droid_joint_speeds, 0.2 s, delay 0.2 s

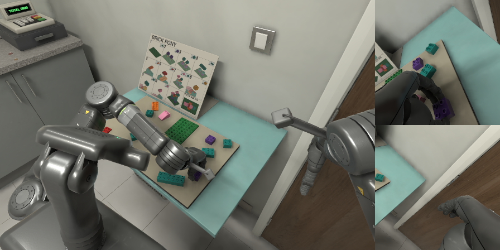R joints 147 64 -79 105 -82 106 -138, 421 -318 295, 0 0 -100, 100 0 0, 96, tips 15 -12 123, 21 106 124, 4 106 125, -13 107 122, -28 104 102. L joints 121 13 -94 119 70 -92 106, 435 -31 36, 0 0 -100, -100 -1 0, 29, tips 15 -22 125, 24 -66 126, 7 -67 126, -10 -40 66, -22 -39 60. Torso joints 146. Base. Camera 58 -241 681, 61 39 -69, 53 -85 -1

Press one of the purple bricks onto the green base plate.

[0.00, -0.01, 0.00, 0.00, 0.00, 0.00, 0.01, 0.00, 0.000, 0.000, 0.000, 0.000, 0.000, 0.000, 0.000, 0.000, 0.000, 0.000, 0.000, 0.000, 0.000, 0.000, 0.000, 0.09, 0.45, 0.14, -0.02, 0.13, 0.06, -0.50, 0.88, 0.009, -0.087, -0.031, -0.007, 0.041, -0.012, 0.000, 0.035, -0.011, 0.000, 0.000, -0.007, 0.002, 0.000, -0.005, 0.000, 0.000, 0.000, 0.00]
